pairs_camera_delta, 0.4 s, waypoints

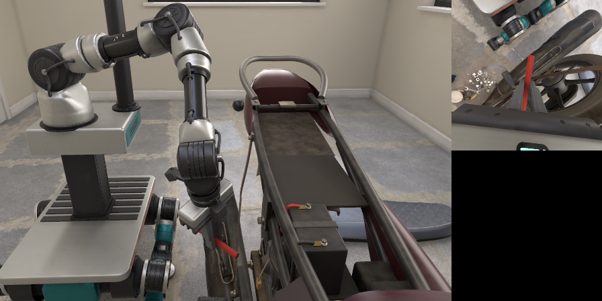R -28 220 854, 9 74 67, 65 -55 52, 15. Camera 1145, 0 -90 -43

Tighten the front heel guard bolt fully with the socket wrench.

position x=+0 y=+3 z=-2 rotation rx=+0.3 ry=+4.9 rz=+4.2 grip=+55
